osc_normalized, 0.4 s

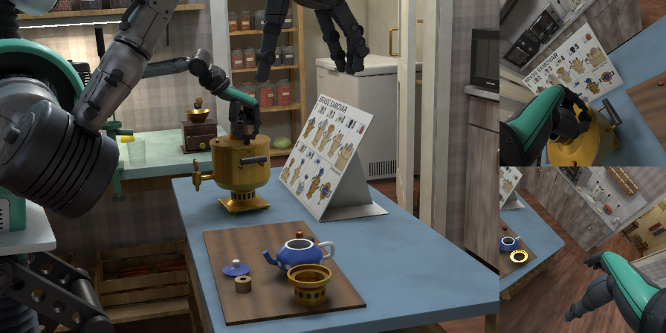R 366 -470 467, 1 0 -100, 100 1 1, 96, tips 15 -12 123, 21 106 124, 4 106 125, -13 107 122, -28 104 102. L 607 279 220, 1 0 -100, -99 12 -1, 7, tips 10 -31 124, 20 -63 126, 7 -45 69, -10 -42 61, -22 -41 56. Base. Camera -4 -1128 546, 39 88 -26, 91 -41 -5

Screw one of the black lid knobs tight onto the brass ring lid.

[0.000, 0.000, 0.000, 0.000, 0.000, 0.000, -1.00, 0.000, 0.000, 0.000, 0.000, 0.000, 0.000, 0.000, 0.000, 0.000, 0.000, 0.000, 0.000, 0.000, 0.000, 0.000, 0.000, 0.000, 0.000, 0.000, 0.000, 0.000, 0.68, -0.011, 0.085, 0.013, 0.003, -0.086, 0.014, 0.000, 0.000, 0.000, 0.000, 0.000, 0.000, 0.000, 0.000, 0.000, 0.000, 0.000, 0.000]
